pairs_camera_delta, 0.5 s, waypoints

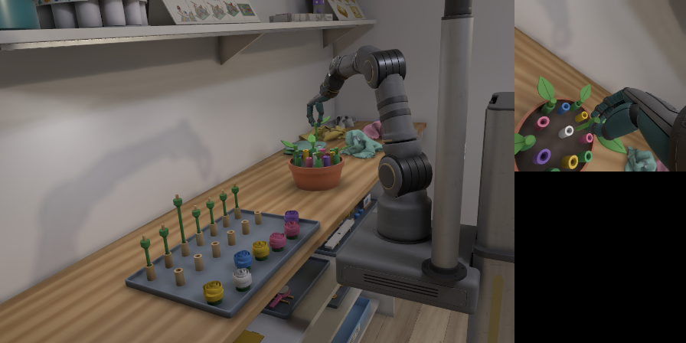R 207 -169 1486, 7 95 30, -63 -19 75, 7, tips 12 29 104, 20 49 105, 5 49 105. Base. Camera 524, -8 -95 -30

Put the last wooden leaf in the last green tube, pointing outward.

position x=+63 y=+1 z=+45 rotation rx=-0.2 ry=-5.0 rz=-1.7 grip=-7 thumb thumb_x=+0 thumb_y=+7 thumb_z=-2 index index_x=-1 index_y=-3 index_z=-1 middle middle_x=+0 middle_y=-4 middle_z=-1 | base forward=+0 left=+0 turn_left=+0.0
